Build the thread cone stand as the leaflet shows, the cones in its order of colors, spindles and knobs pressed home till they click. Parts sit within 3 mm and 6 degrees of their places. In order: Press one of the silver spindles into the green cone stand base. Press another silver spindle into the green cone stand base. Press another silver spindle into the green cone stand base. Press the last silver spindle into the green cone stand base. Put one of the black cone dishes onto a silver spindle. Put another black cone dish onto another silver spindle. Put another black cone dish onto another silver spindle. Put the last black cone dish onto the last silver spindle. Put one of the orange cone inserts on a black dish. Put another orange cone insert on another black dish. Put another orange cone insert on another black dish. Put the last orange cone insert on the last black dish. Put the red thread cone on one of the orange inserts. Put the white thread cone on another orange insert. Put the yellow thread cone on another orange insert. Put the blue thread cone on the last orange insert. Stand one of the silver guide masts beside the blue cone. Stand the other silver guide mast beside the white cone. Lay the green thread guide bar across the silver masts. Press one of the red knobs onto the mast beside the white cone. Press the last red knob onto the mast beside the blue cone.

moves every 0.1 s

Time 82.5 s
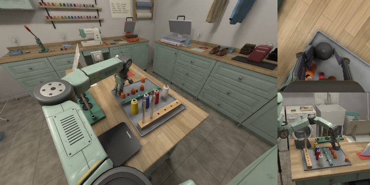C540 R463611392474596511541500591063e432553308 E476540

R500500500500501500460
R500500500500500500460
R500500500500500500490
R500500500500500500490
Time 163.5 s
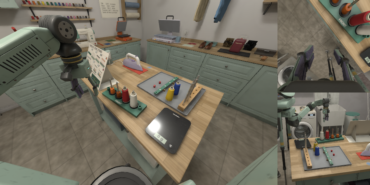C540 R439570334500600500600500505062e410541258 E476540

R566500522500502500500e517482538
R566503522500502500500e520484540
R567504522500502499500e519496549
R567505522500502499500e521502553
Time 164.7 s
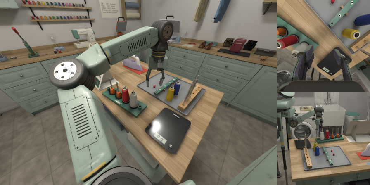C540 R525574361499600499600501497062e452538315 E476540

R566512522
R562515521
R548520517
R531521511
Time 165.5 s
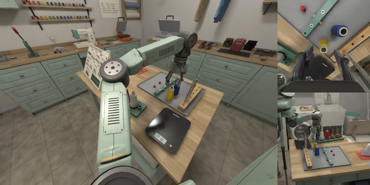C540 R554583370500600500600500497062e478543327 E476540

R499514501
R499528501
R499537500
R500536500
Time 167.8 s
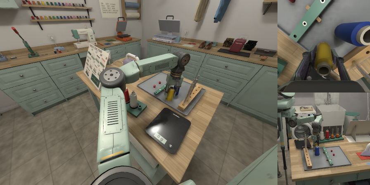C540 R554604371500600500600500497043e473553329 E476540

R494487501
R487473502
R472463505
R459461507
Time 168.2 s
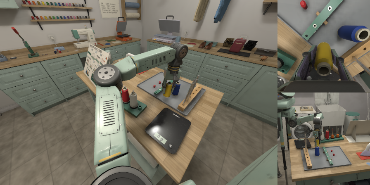C540 R546594372500600501600500497043e470549327 E476540

R449462509
R446464509
R446468509
R444470509
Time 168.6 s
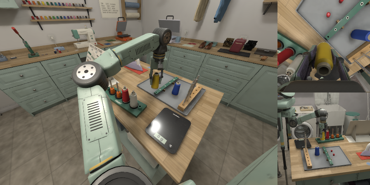C540 R524579376501600500600499497043e458543321 E476540

R444472507e477488482
R443473505e477488481
R442475503
R441478501
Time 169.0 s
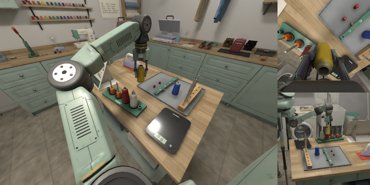C540 R500568378501600500600499496043e447539313 E476540

R440482497
R440485494
R439490492
R443496492
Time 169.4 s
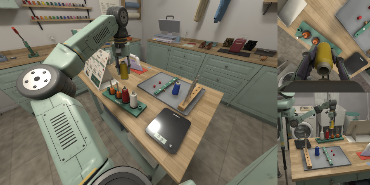C540 R475563376501600500600499497043e436539304 E476540

R456506493
R472513496
R487511498
hold
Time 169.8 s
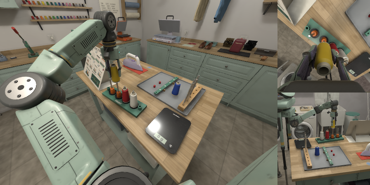C540 R464567374500600500600500496043e429542299 E476540

hold
R501500500
hold
hold
R501513501
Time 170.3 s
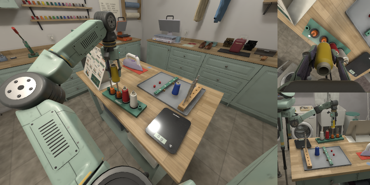C540 R464567374500600500600500497043e429542299 E476540

R501528501
R500539501
R499540500
R500542500
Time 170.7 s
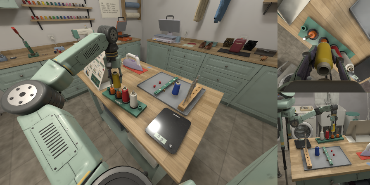C540 R464581375500600500600500497043e425548298 E476540

R500541500
R500535500
R500528500e494510497
R501515500
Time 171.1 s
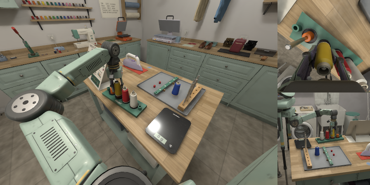C540 R464596375500600500600500497043e422555298 E476540

hold
hold
hold
R499500499
hold
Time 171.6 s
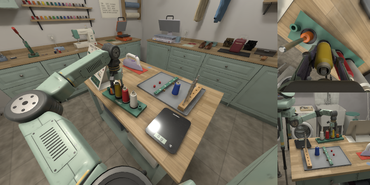C540 R464597374500600500600500497043e421556297 E476540

R499502500
R499503500
R500504500
R500504500
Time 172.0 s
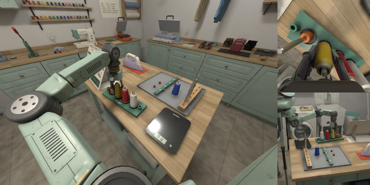C540 R464598375500600500600500497043e421556297 E476540

R500504500
R500503500
hold
hold
hold
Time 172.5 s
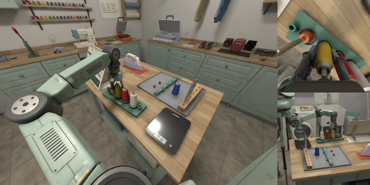C540 R464599375500600500600500497043e421557297 E476540

R500500500500500500513
hold
hold
hold
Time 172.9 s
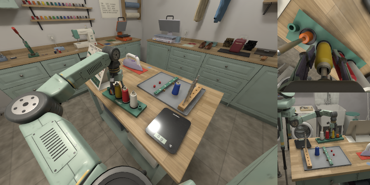C540 R464599375500600500600500497056e421557297 E476540

hold
hold
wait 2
R500484500500500500506
R500466500
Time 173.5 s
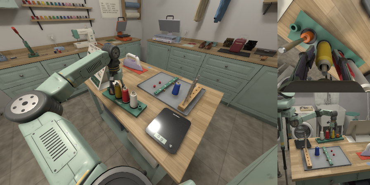C540 R464595375500600500600500497057e421556297 E476540

R501449500
R503441500
R513440501
R526447503500499500500
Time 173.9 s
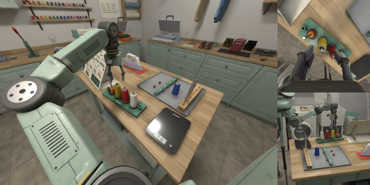C540 R467572375500600500600500497062e427545299 E476540

R543467505500498501500
R556485506499498501500
R563500507499498500500
R566507508500498500500
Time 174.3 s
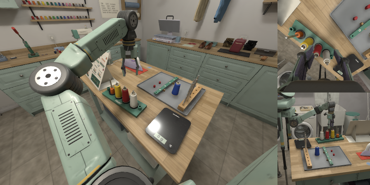C540 R490566377500600499600500500062e440539308 E476540

R565510508501498500500
R566511508501498500500
R567511507500498499500
R565510507500498499500
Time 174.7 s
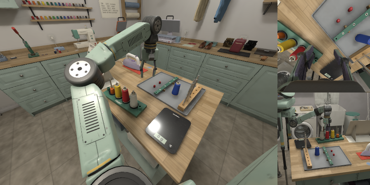C540 R514570380499600500600501502062e456539318 E476540

R566510507500498499500
R566510508501498500500
R566511508
R564511508501499499500
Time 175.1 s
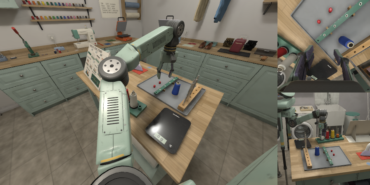C540 R545575383499600499600501505062e477541325 E476540

R565513507
R560515507
R546518506501500500500
R530520504
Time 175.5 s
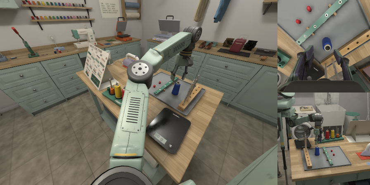C540 R567581385500600499600500505062e500545328 E476540

R513514503
hold
hold
R500500500
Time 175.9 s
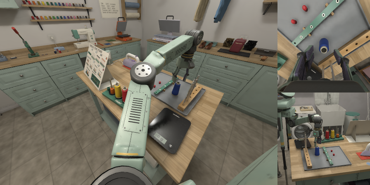C540 R569584385500600500600500505062e503547328 E476540

R500503500
R500514500
R499526500
R500535500
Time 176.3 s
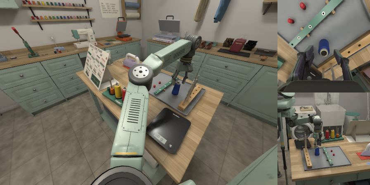C540 R569591385500600500600500505062e501549329 E476540

R500538500
R500535500
R500529500
R500516500
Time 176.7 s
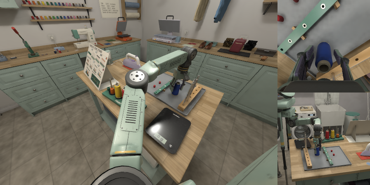C540 R569603385500600500600500505062e497556332 E476540

hold
hold
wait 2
R500500500500500500460
R500500500500500500460
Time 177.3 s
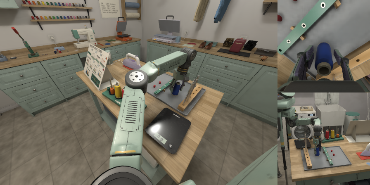C540 R569604385500600500600500505062e497556332 E476540

R500500500500500500460
R500500500500500500460
R500500500500500500460
R500500500500500500490
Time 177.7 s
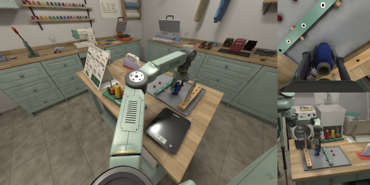C540 R569604385500600500600500505044e497556332 E476540

R500500500500500500490
R500500500500500500490
hold
hold
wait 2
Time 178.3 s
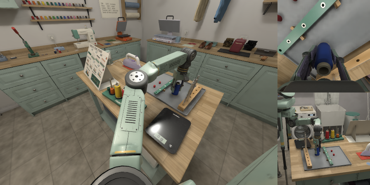C540 R569604385500600500600500505044e497556332 E476540

R497485500
R491470500e498483495
R476463500e484478493
R459466499
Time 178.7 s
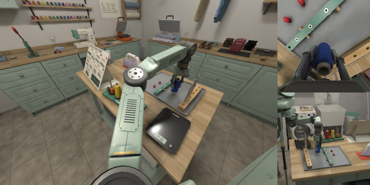C540 R565595385500600500600500505044e494551331 E476540

R445473500
R440479500
R437482500
R437483499
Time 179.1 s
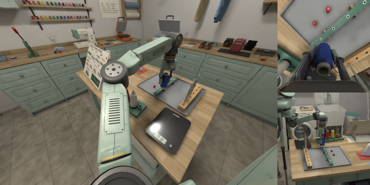C540 R541585385500600501600500505044e475545327 E476540

R436482499
R436482500
R436483500
R437483500
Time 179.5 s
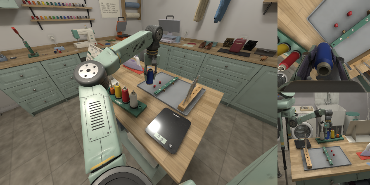C540 R515578385501600501600499505044e457543320 E476540

R437483499
R439482499
R438483499
R438483500
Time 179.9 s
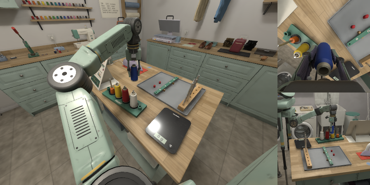C540 R489571385501600500600499505044e445541312 E476540

R438483500
R437482500
R440485500
R443490500
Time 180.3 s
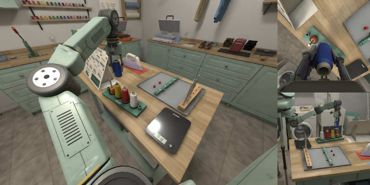C540 R463564386501600500600499505044e438539307 E476540

R459502500
R474511500
R489512500
R497505500
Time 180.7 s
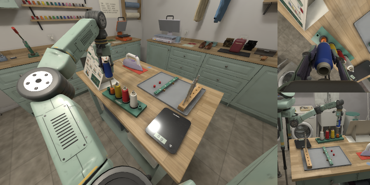C540 R451566386500600500600500505044e435541304 E476540

hold
hold
R500500500
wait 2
R500513500
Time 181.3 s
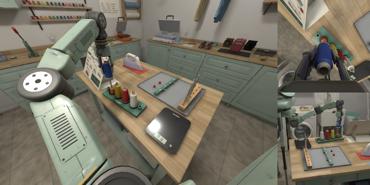C540 R451566386500600500600500505044e434541304 E476540

R500528500
R500539500
R500541500e486516495
R500542500
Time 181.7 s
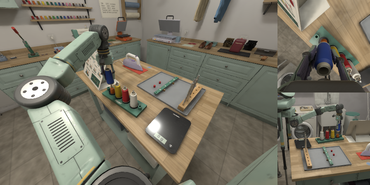C540 R451580386500600500600500505044e429547302 E476540

R501541500
R500536500
R500526500
R500514500
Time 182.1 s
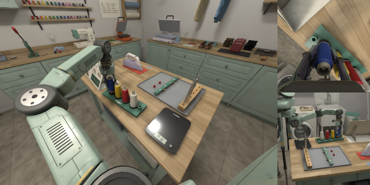C540 R451595386500600500600500505044e425554301 E476540

R500505500
hold
hold
R500500499
R500501499
